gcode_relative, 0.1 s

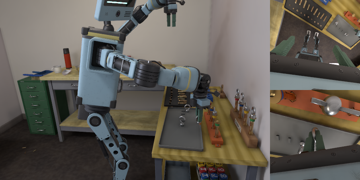R 472 -429 71, 0 0 -100, 14 -99 0, 7. L 453 26 536, 1 0 -100, 0 -100 0, 110. Base. Camera 71 -1334 558, 8 95 -31, 99 -10 -6

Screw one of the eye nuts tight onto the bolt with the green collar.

T1 G91 G1 X3.6 Y-8.9 Z9.7 A0.1 B-0.1 C6.9 S0.2
